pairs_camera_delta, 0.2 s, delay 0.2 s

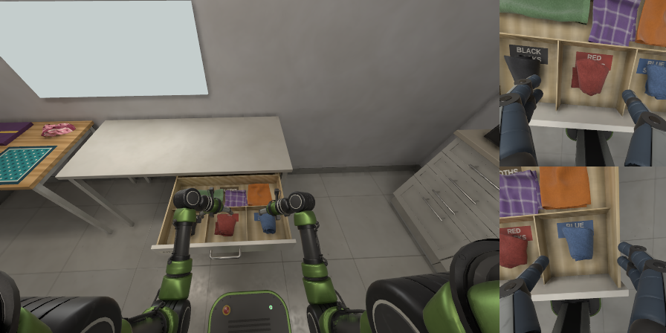R 112 222 822, -2 41 91, 100 -4 3, 103, tips 0 -60 146, 12 59 147, -12 60 147. L -157 223 817, -1 49 87, 100 -4 3, 120, tips 0 69 145, 12 -68 146, -12 -68 147. Base. Head -3 49. Camera 1606, 0 -66 -75

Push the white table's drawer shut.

R: position x=-27 y=+26 z=-21 rotation rx=-1.6 ry=+0.1 rz=+0.0 grip=-13 thumb thumb_x=+0 thumb_y=+8 thumb_z=+0 index index_x=+0 index_y=-7 index_z=+0 middle middle_x=+0 middle_y=-6 middle_z=+0 | L: position x=-43 y=-13 z=-4 rotation rx=+3.7 ry=-0.1 rz=+0.1 grip=+1 thumb thumb_x=+0 thumb_y=+0 thumb_z=+0 index index_x=+0 index_y=+0 index_z=+0 middle middle_x=+0 middle_y=-1 middle_z=+0 | base forward=+0 left=+0 turn_left=+0.0 | head pan=-0.1 tilt=+0.1
